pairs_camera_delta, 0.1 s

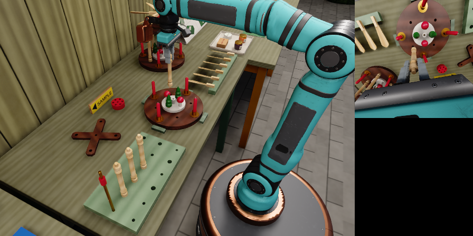R -32 -243 1032, 0 73 68, -43 61 -66, 20. Camera 742, 0 -73 -68

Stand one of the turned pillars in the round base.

position x=+1 y=+21 z=+26 rotation rx=+0.3 ry=-0.1 rz=+0.0 grip=-11
